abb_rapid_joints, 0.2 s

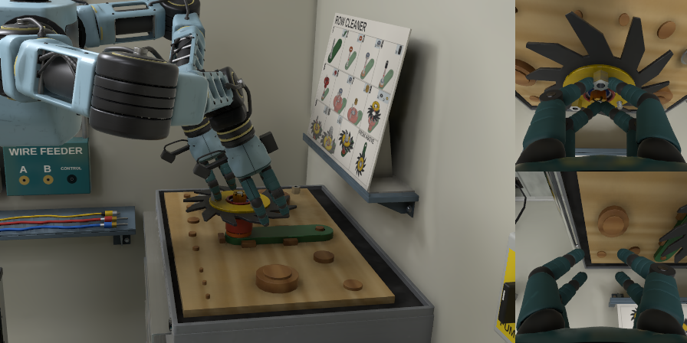R joints 90 63 -101 132 59 -74 -16, 449 -198 178, 42 0 -91, 0 100 0, 42, tips 19 -29 131, 19 29 131, -19 28 131, -19 -29 131. L joints 99 22 -116 122 62 -73 21, 404 40 133, 39 2 -92, -7 100 0, 13, tips 19 14 131, 19 -15 131, -19 -5 128, -19 6 128. Torso joints 900. Base. Camera 217 -1198 563, 19 93 -30, 98 -19 4
T_ROB_R: MoveAbsJ [90.4,63.0,-100.9,131.5,58.7,-74.1,-15.8], vmax, fine, tool0;
T_ROB_R: g_MoveTo 41.8;
T_ROB_R: Set_thumb [19.0,-29.1,130.8];
T_ROB_R: Set_index [18.6,28.9,130.8];
T_ROB_R: Set_middle [-18.6,28.5,130.8];
T_ROB_R: Set_ring [-18.6,-28.6,130.9];
T_ROB_L: MoveAbsJ [99.4,21.8,-115.7,121.9,62.4,-73.3,20.9], vmax, fine, tool0;
T_ROB_L: g_MoveTo 13.2;
T_ROB_L: Set_thumb [18.7,14.3,131.0];
T_ROB_L: Set_index [18.6,-15.2,130.9];
T_ROB_L: Set_middle [-18.6,-5.5,127.8];
T_ROB_L: Set_ring [-18.6,5.8,128.1];
Set_torso [900.4];
Set_base [0.0,0.0,0.0];

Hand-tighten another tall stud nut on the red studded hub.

T_ROB_R: g_MoveTo 41.3;
T_ROB_R: Set_thumb [19.1,-28.4,130.7];
T_ROB_R: Set_index [18.6,28.8,130.4];
T_ROB_R: Set_middle [-18.6,28.8,130.9];
T_ROB_R: Set_ring [-18.6,-28.9,131.0];
T_ROB_L: MoveAbsJ [103.2,28.7,-120.0,125.3,61.0,-57.2,-11.4], vmax, fine, tool0;
T_ROB_L: g_MoveTo 0.0;
T_ROB_L: Set_thumb [18.5,0.1,125.3];
T_ROB_L: Set_index [18.6,3.9,122.4];
T_ROB_L: Set_middle [-18.6,5.0,122.0];
T_ROB_L: Set_ring [-18.6,-5.4,122.2];
